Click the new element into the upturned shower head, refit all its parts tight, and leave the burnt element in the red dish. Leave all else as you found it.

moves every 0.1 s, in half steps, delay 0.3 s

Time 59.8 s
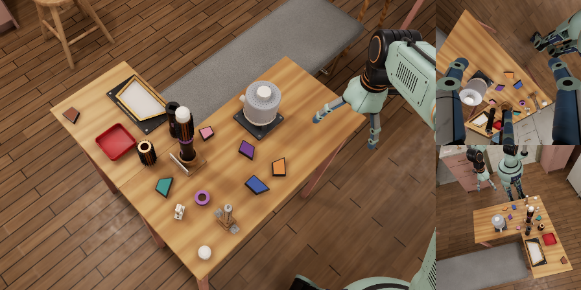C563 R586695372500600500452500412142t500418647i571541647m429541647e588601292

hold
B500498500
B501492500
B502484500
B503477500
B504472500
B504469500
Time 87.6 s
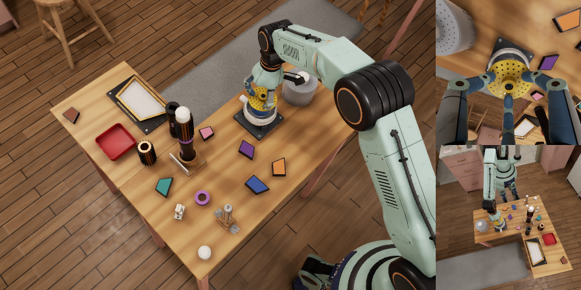C563 R539735417500600500424500435049t500468647i529517647m473516647e571634347

Rt500506500i495497500m505497500
Rt500506500i495497500m505497500
Rt500506500i495497500m505497500
Rt500506500i495497500m505497500
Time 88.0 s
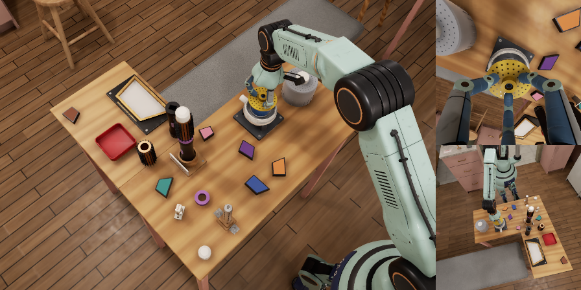C563 R539735417500600500424500435036t500474647i524514647m478513647e571634347

Rt500506500i495497500m505497500
Rt500501500i495497500m501499500
Rt500505497i494497497m506496496
Rt500509495i489494494m512493493
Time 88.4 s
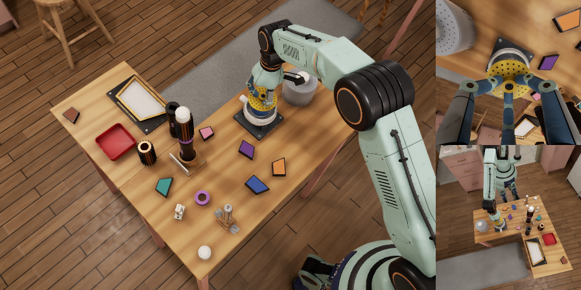C563 R539735417500600500424500435024t500481647i519511647m483510647e571634347

Rt500514493i485491491m517490490
R500492500t500513494m516491491
R501482498i486492492
R506464499500502500500
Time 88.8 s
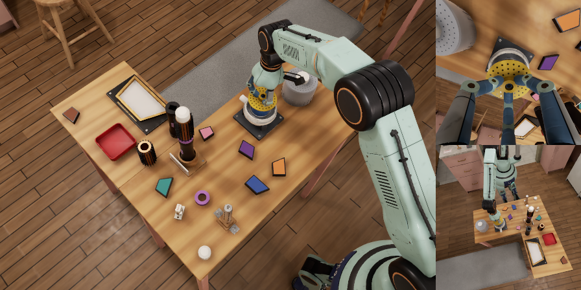C563 R539735417500600500424500435021t500482646i517510646m484510646e571634347

R514450498
R539452495500506500500
R570468491500512500500
R593492488500518500500
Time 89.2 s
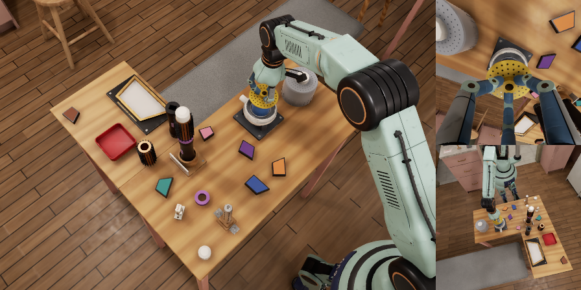C563 R541728416500600500424500435021t500483646i517509646m484510646e573630344

R607516486500524500500
R608536485498528499500
R605548485498532499500
R598562488500534500500
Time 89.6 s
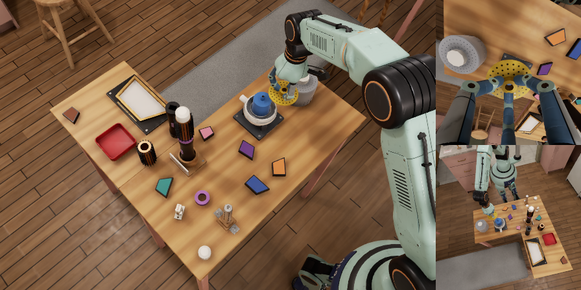C563 R560726414499600501416500446021t500483646i517509646m484510646e582622341

R593572488500532500500
R580582488498528499500
R567590489498522499500i485493493m515490492
R549590492501516498500
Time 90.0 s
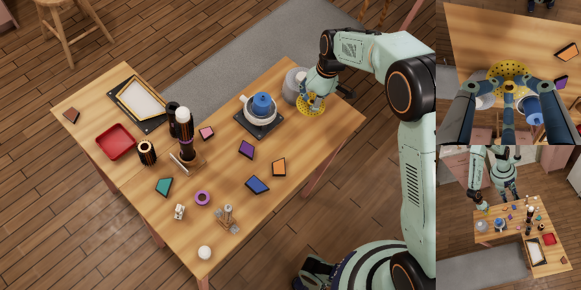C563 R581739411499600500405499468021t500483646i517509646m484510646e590623345

R531582496501510498500
R515564497501506498500
R504542498
R498526499
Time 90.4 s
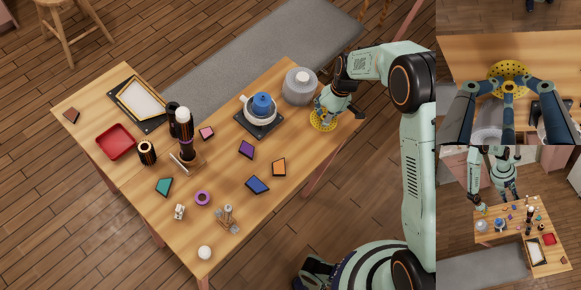C563 R592758410499600500402499480021t500483646i517510646m484510646e594631353

R500516500
R500506500
R500502500
hold
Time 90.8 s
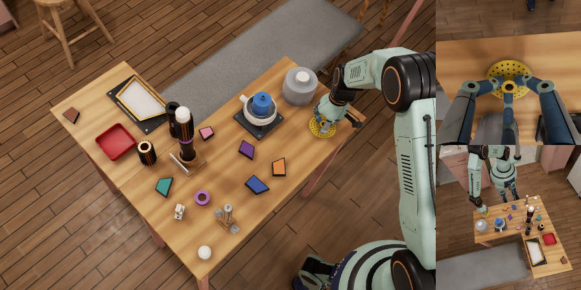C563 R593765410500600500402500481021t500483646i517510646m484510646e594635356

hold
R500502500500502500500t500506498i492496497m508495497
R500502500500504500500t500501500i499500500m501500500
R500502500500506500500t500498500i502501500m498501500
R500500500t500496500i503502500m496502500
R500492500499502502500t500488500i509505500m491505500
